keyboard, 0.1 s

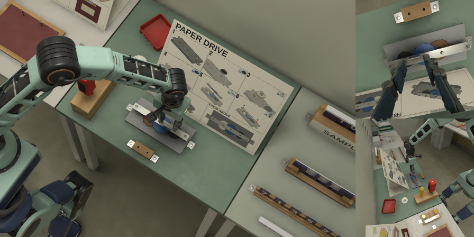R 66 1650 641, -1 100 -1, -85 0 53, 40. Base. Camera 1746, 5 93 37, 100 -6 0

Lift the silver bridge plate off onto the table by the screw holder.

> f6 w1
